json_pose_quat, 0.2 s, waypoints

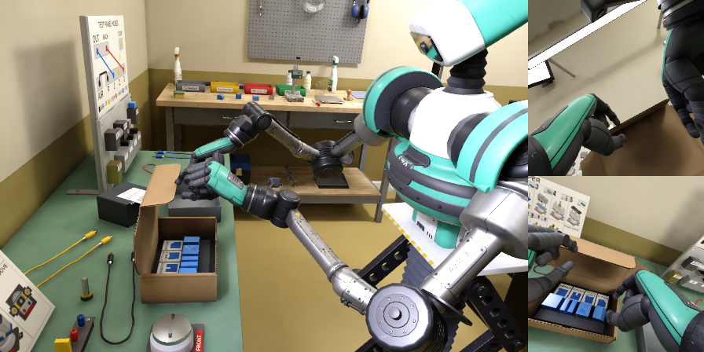R 513 -192 171, 13 30 -94, 98 -20 7, 13, tips 15 27 125, 15 67 126, 6 43 74, -10 40 66, -21 39 59. L 554 -87 223, 89 -25 -39, -40 3 -92, 9, tips 15 -28 125, 16 -61 124, 6 -44 74, -10 -40 66, -21 -39 59. Base. Camera 511 679 570, -15 -91 -38, -99 14 6
{"right": {"position": [0.513, -0.192, 0.171], "rotation": [0.075, -0.759, -0.630, -0.149], "gripper": 0.013, "thumb": [0.015, 0.027, 0.125], "index": [0.015, 0.067, 0.126], "middle": [0.006, 0.043, 0.074], "ring": [-0.010, 0.040, 0.066], "little": [-0.021, 0.039, 0.059]}, "left": {"position": [0.554, -0.087, 0.223], "rotation": [0.317, -0.530, 0.644, -0.451], "gripper": 0.009, "thumb": [0.015, -0.028, 0.125], "index": [0.016, -0.061, 0.124], "middle": [0.006, -0.044, 0.074], "ring": [-0.010, -0.040, 0.066], "little": [-0.021, -0.039, 0.059]}, "base": [0.000, 0.000, 0.000]}

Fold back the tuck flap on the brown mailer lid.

{"right": {"position": [0.513, -0.191, 0.170], "ring": [-0.010, 0.040, 0.065], "little": [-0.021, 0.039, 0.058]}, "left": {"position": [0.532, -0.078, 0.243], "gripper": 0.011, "thumb": [0.015, -0.027, 0.124], "index": [0.015, -0.065, 0.125], "middle": [0.006, -0.044, 0.073]}}
